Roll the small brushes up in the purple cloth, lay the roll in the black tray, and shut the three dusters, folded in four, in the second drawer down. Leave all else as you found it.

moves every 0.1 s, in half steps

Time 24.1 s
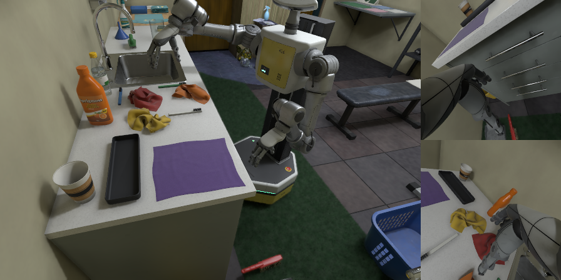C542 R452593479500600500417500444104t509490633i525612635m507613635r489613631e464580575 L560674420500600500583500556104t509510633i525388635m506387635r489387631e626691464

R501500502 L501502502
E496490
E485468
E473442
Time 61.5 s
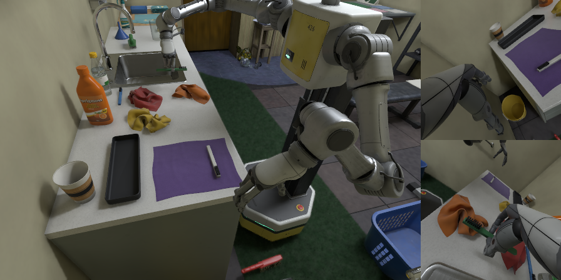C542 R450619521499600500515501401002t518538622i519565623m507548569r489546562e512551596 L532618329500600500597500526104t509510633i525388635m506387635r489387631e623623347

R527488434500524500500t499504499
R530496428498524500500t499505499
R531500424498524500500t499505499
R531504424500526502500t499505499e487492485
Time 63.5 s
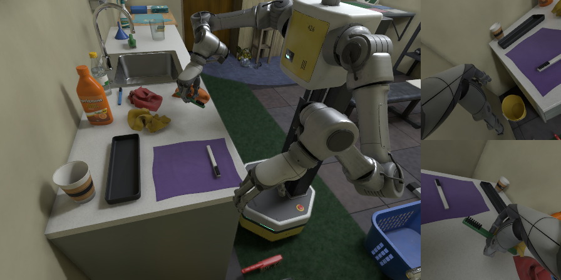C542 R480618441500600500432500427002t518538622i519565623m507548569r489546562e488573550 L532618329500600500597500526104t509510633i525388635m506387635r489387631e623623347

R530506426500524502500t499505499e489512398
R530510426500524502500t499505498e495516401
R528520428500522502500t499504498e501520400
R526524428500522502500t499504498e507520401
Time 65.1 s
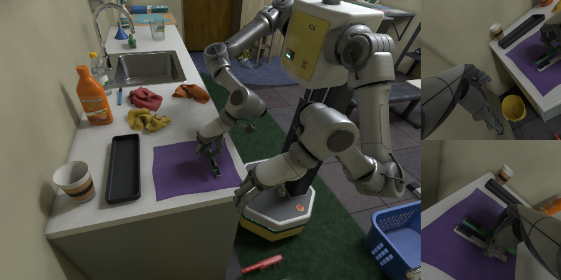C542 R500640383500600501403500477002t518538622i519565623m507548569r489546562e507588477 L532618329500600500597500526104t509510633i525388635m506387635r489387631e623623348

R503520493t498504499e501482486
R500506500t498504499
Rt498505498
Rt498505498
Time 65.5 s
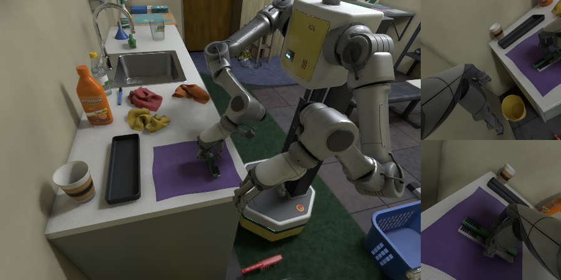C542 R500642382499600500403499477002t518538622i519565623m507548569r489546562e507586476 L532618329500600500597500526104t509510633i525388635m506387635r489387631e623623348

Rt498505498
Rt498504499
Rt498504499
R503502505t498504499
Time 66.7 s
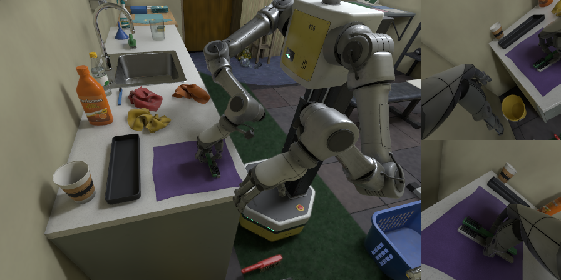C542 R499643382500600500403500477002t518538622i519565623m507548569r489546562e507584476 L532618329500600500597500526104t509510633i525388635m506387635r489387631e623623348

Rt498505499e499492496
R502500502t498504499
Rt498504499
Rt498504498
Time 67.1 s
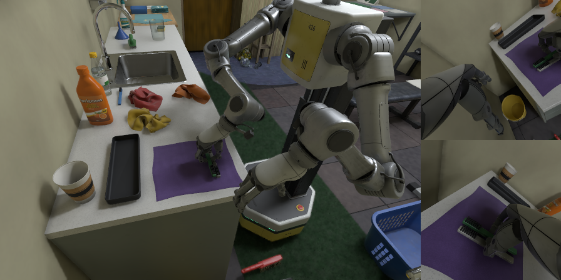C542 R499643382500600500403500477002t518538622i519565623m507548569r489546562e506584476 L532618329500600500597500526104t509510633i525388635m506387635r489387631e623623348

Rt498503499i500497499
Rt499501500i500499500
Rt500500501i500501500
Rt500499500
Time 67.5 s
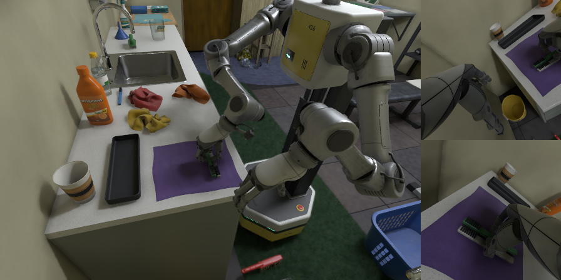C542 R499643382500600500403500477003t517537623i518565624m507548569r489546562e506584476 L532618329500600500597500526104t509510633i525388635m506387635r489387631e623623348

Ri500501500
Rt500499499
Rt500497500i500503500
Rt499494500i499505500m500499503r500499503
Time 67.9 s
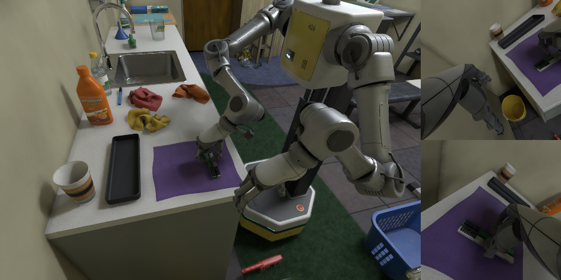C542 R499643382500600500403500477005t517536622i518567624m507548569r489546562e506584476 L532618329500600500597500526104t509510633i525388635m506387635r489387631e623623348

Ri499504500m500500506r500499505
Rm500499508r500498507
Rm500500507
Rr500499504
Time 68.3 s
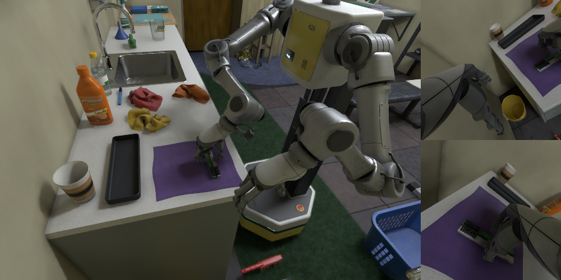C542 R499643382500600500403500477012t516531622i518571624m507547577r489544569e506584476 L532618329500600500597500526104t509510633i525388635m506387635r489387631e623623348

Rm500500502
Rm500500501
hold
R502498502
R499484506
R496466509m500500501
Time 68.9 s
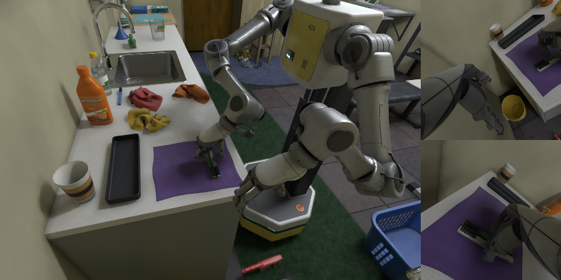C542 R499642382500600500403500477012t516530622i518571624m507547579r489544571e506583476 L532618329500600500597500526104t509510633i525388635m506387635r489387631e623623348

R486450522500500502500
R473444534
R460450551502500502500
R449460562504500503500e462468552
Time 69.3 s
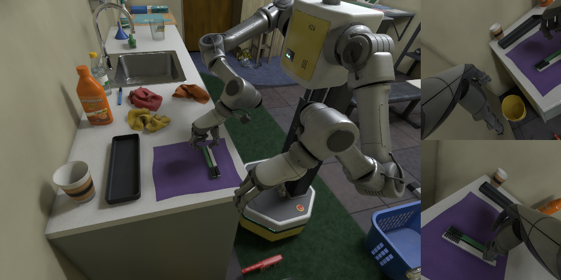C542 R494631389499600500403499477012t516530622i518571624m507547580r489544571e500579483 L532618329500600500597500526104t509510633i525388635m506387635r489387631e623623348

R444468569504500503500e460468560
R442470570504500503500e463472564
R441472572504500503500e467476567
R441472572504498503500e471476568
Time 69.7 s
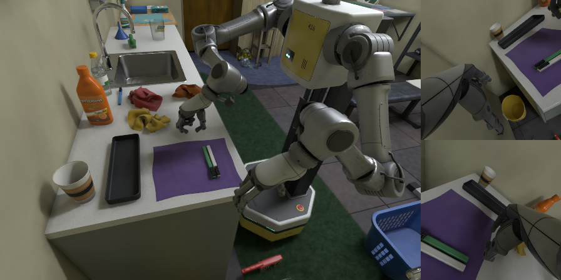C542 R481624403497600502403497476012t516530622i518571624m507547580r489544571e492574497 L532618329500600500597500526104t509510633i525388635m506387635r489387631e623623348

R441472572504498503500e473472568
R441472572504498503500e477474569
R441472572504500503500e481476568
R441476572504500503500e484472564
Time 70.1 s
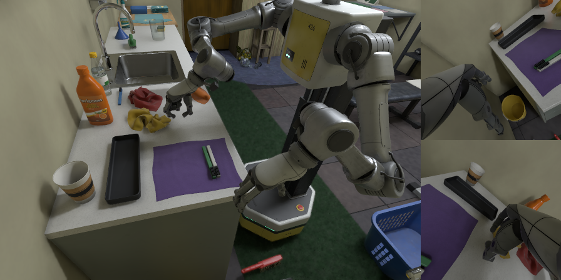C542 R469618418494600504403496475012t516530622i518571624m507547580r489544571e487569512 L532618329500600500597500526104t509510633i525388635m506387635r489387631e623623348

R441482572504500503500e487476567
R439488574504500503500e490478563
R439494574504500503500
R437498575504500503500
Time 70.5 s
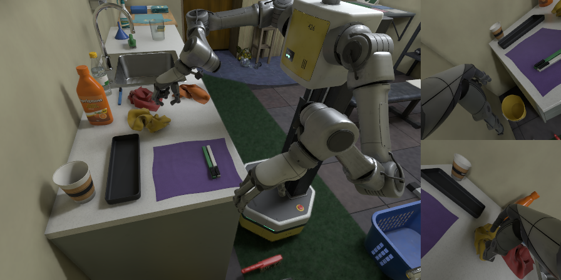C542 R455615432492599507403494475012t516530622i518571624m507547580r489544571e485565526 L532618329500600500597500526104t509510633i525388635m506387635r489387631e623623348

R437500573504500503500
R437500573504502503500e500482553
R439502574504502503500
R439500576504500503500
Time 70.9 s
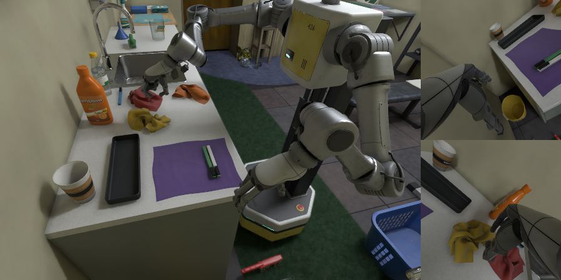C542 R442615448491599510403494475012t516530622i518571624m507547580r489544571e485563538 L532618329500600500597500526104t509510633i525388635m506387635r489387631e623623348

R437502575504500503500
R437500575504500503500
R437500573504500503500e505486538
R437500573504500503500e507484538
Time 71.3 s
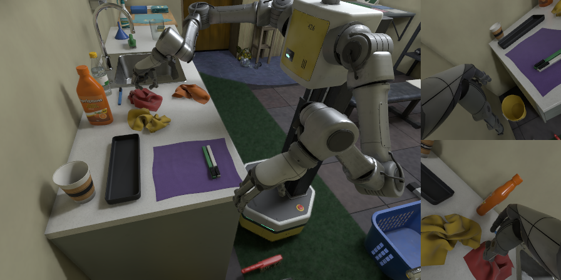C542 R428615463490599513403493475012t516530622i518571624m507547580r489544571e487561549 L532618329500600500597500526104t509510633i525388635m506387635r489387631e623623348

R437500573503500505500e507486536
R439502576503500505500
R439502574504502503500
R437502573504502503500
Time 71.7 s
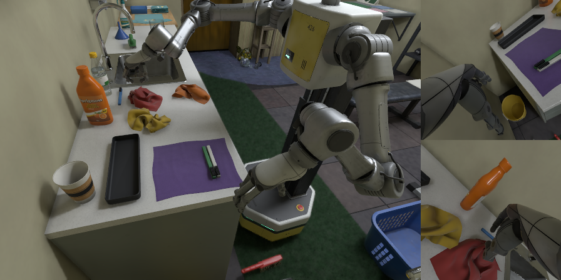C542 R415615478488598515404492475012t516530622i518571624m507547580r489544571e488560556 L532618329500600500597500526104t509510633i525388635m506387635r489387631e623623347

R436510567504500503500
R435518563504500503500e502500502
R433530550
R433540540
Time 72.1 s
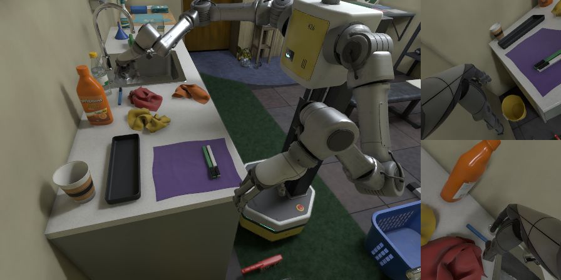C542 R400618491487598518404492475012t516530622i518571624m507547580r489544571e489560557 L532618329500600500597500526104t509510633i525388635m506387635r489387631e624623348

R446542528
R462532519
R482518511
R495506503
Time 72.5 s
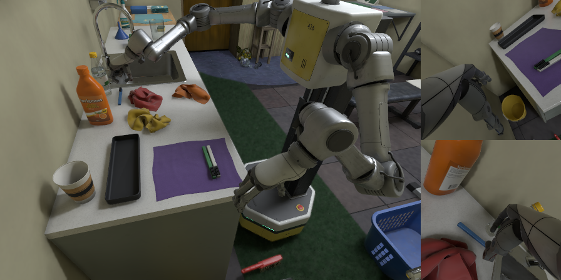C542 R391625495487598518404492475012t516530622i518571624m507547580r489544571e488565553 L531618329500600500597500526104t509510633i525388635m506387635r489387631e624623348

hold
hold
hold
R502502500
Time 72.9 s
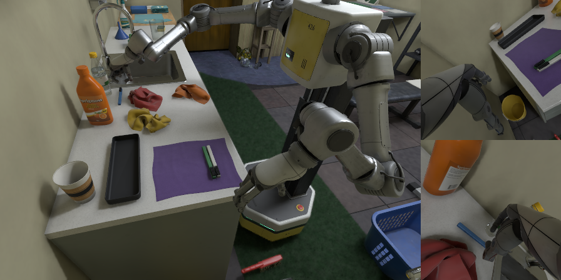C542 R391625495487598518404491475012t516530622i518571624m507547580r489544571e488565553 L532618329500600500597500526104t509510633i525388635m506387635r489387631e624623348

R502502498
hold
hold
hold
R500506502
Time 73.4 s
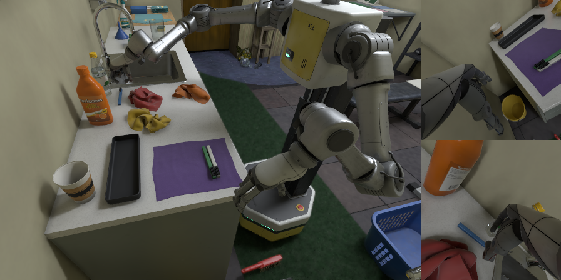C542 R391625495487598518404491475012t516530622i518571624m507547580r489544571e488565552 L532618329500600500597500526104t509510633i525388635m506387635r489387631e624623348

R496514501
R492522498
R490524498
R488526498
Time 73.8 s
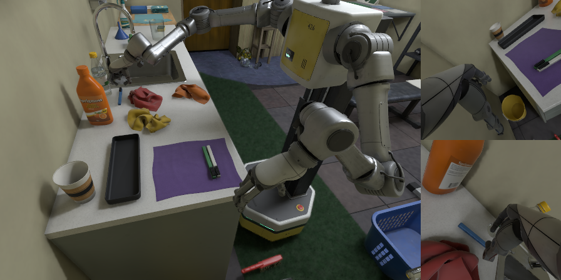C542 R389629494487598518404492475012t516530622i518571624m507547580r489544571e488567550 L532618329500600500597500526104t509510633i525388635m506387635r489387631e624623348

R489528502
R490528500
R492528500500500502500
R494528501
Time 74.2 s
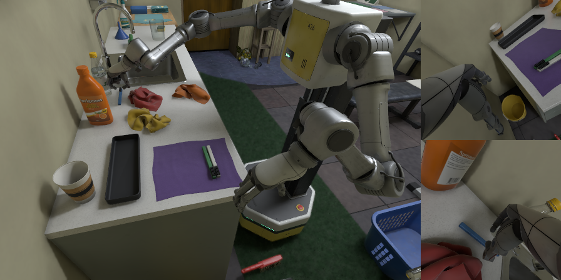C542 R386634494487598518404492475012t516530622i518571624m507547580r489544571e487571545 L532618329500600500597500526104t509510633i525388635m506387635r489387631e624623348

R495530503
R495528503
R495528503
R497524504
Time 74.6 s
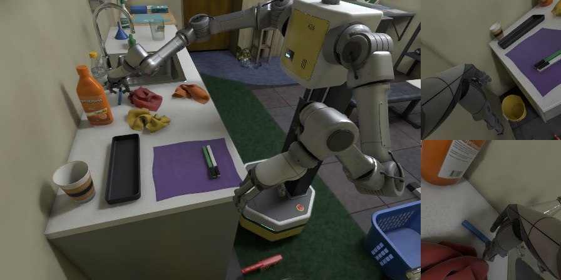C542 R385640494487598518404491475012t516530622i518571624m507547580r489544571e488575542 L532618329500600500597500526104t509510633i525388635m506387635r489387631e624623348

R499518504e499502485
R502510502
hold
hold
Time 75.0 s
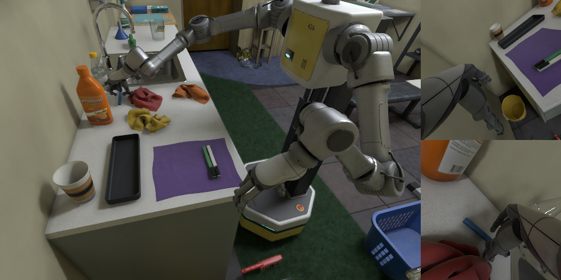C542 R385643494486597518404491475012t516530622i518571624m507547580r489544571e488575541 L532618329500600500597500526104t509510633i525388635m506387635r489387631e624623348

hold
hold
R504500503
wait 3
R502512502
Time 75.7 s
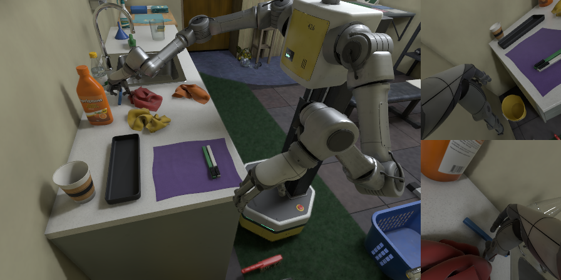C542 R385643494486597518404491475012t516530622i518571624m507547580r489544571e488575542 L532618329500600500597500526104t509510633i525388635m506387635r489387631e624623348

R502520502500498500500
R504516501
R502506502
hold
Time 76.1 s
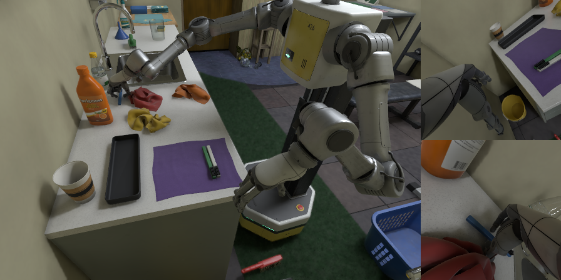C542 R385645494486597518404491474012t516530622i518571624m507547580r489544571e488577541 L532618329500600500597500526104t509510633i525388635m506387635r489387631e624623348

hold
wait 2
R504502503
R504504503
R502504502
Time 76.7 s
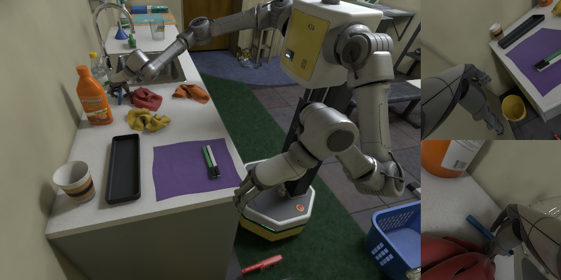C542 R385646494486597518404491474012t516530622i518571624m507547580r489544571e488577541 L532618329500600500597500526104t509510633i525388635m506387635r489387631e624623348

R502504502
hold
R502504502
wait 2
Rt500503500i500496500
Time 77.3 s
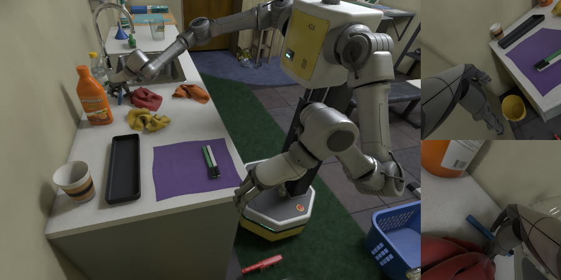C542 R385646494486597518404491474012t516530622i518571624m507547580r489544571e488577540 L532618329500600500597500526104t509510633i525388635m506387635r489387631e624623348

Rt501504500i501495500
Rt501504500i501495500
Rt501504501i501495500
Rt500504501i500495500
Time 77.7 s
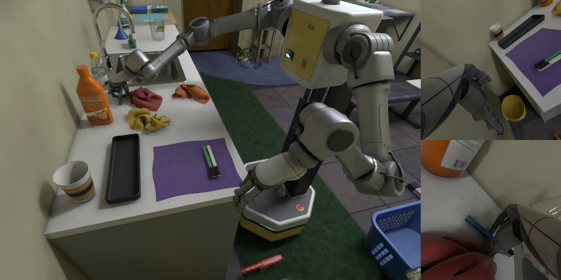C542 R385646494486597518404491474004t517535622i519565624m507547580r489544571e488577540 L532618329500600500597500526104t509510633i525388635m506387635r489387631e624623348

Rt500504501i500495500
Rt500501500i500499499
Rt500503499i501496498m500500498r500500499
Rt500504498i501495497m500500496r500500497
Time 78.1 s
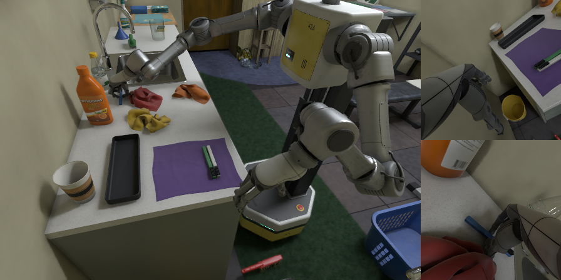C542 R385646494486597518404491474003t517536622i519563624m507547579r489544570e488577540 L532618329500600500597500526104t509510633i525388635m506387635r489387631e624623348

Rt501505499
Rm500500496r500500497
Rm500500497r500500497
Rm500500497r500500497
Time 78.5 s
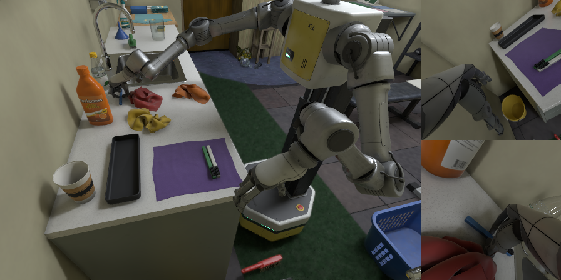C542 R385646494486597518404491474002t517536622i519563623m507547574r489544566e488577540 L532618329500600500597500526104t509510633i525388635m506387635r489387631e624623348

R502504502m500500497r500500497
hold
Rm500501497r500501498
hold
R502498502
R502492502r500501499
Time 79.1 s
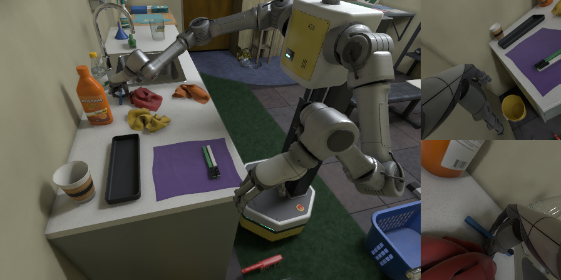C542 R385646494486597518404491474003t517536622i519563623m507548570r489545563e488577540 L532618329500600500597500526104t509510633i525388635m506387635r489387631e624623348

R502484502
R504480503t500503499i500497499
R504480503500502500500i500498500m500500501r500500501
R504482501m500500502r500499502
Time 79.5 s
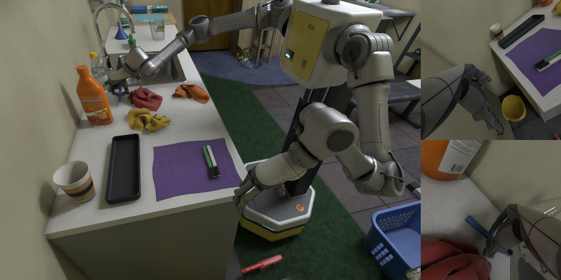C542 R385642494486597518404491474003t517536622i519563624m507548570r489545562e488575542 L532618329500600500597500526104t509510633i525388635m506387635r489387631e624623348

R502482500m500500503
R502482502r500500502
R502486502
R504492503
